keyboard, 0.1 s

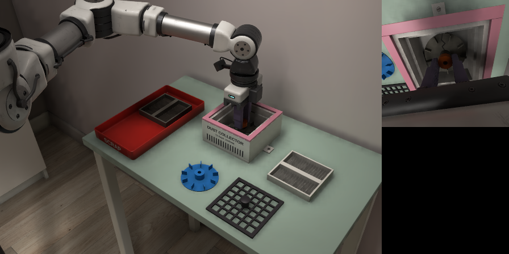R 105 616 821, 0 100 1, 59 0 80, 26. Base. Camera 674, -3 61 79, 100 5 0

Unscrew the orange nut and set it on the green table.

> r5 x26
